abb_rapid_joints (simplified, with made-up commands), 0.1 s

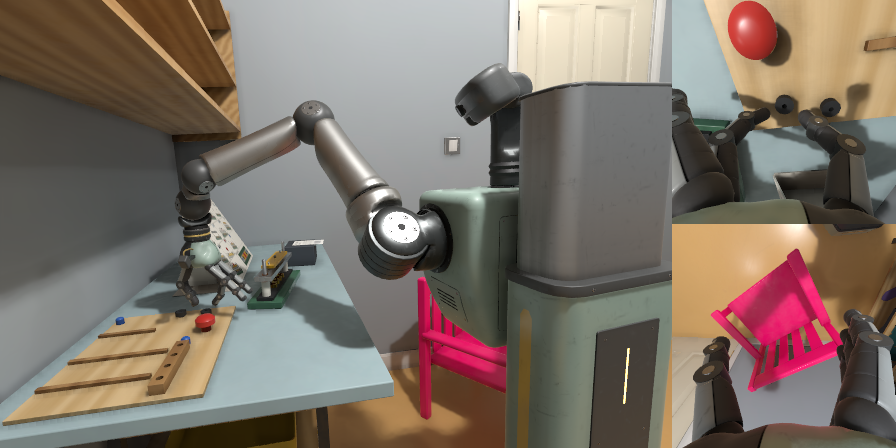R joints -18 141 18 97 -74 46 30, 485 -429 134, 0 0 -100, 0 100 0, 126, tips 0 -75 145, 23 74 147, 0 74 147, -23 74 147. L joints 139 9 105 104 53 41 41, 351 605 51, 0 0 -100, 32 95 0, 32, tips 0 26 145, 23 -102 129, 0 -24 147, -23 -103 129. Torso joints 446. Base. Camera -491 492 338, 95 -26 -15, -27 -96 -6
T_ROB_R: MoveAbsJ [-17.8,140.7,17.7,96.7,-73.9,46.1,30.0], v10, fine, tool0;
T_ROB_R: g_MoveTo 126.1;
T_ROB_R: Set_thumb [0.0,-75.3,145.1];
T_ROB_R: Set_index [23.0,73.6,146.7];
T_ROB_R: Set_middle [0.0,73.6,146.7];
T_ROB_R: Set_ring [-23.0,73.6,146.7];
T_ROB_L: MoveAbsJ [139.1,8.8,105.5,103.9,52.8,40.8,41.1], v10, fine, tool0;
T_ROB_L: g_MoveTo 32.2;
T_ROB_L: Set_thumb [0.0,26.0,144.8];
T_ROB_L: Set_index [23.0,-102.3,129.0];
T_ROB_L: Set_middle [0.0,-23.9,146.8];
T_ROB_L: Set_ring [-23.0,-102.9,129.0];
Set_torso [446.0];
Set_base [0.0,0.0,0.0];

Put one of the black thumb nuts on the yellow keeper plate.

T_ROB_L: MoveAbsJ [138.8,8.9,105.6,104.1,52.7,40.5,40.9], v20, fine, tool0;
T_ROB_L: g_MoveTo 32.6;
T_ROB_L: Set_thumb [0.0,26.7,145.2];
T_ROB_L: Set_index [23.0,-102.6,128.8];
T_ROB_L: Set_middle [0.0,-24.3,146.9];
T_ROB_L: Set_ring [-23.0,-102.6,129.9];
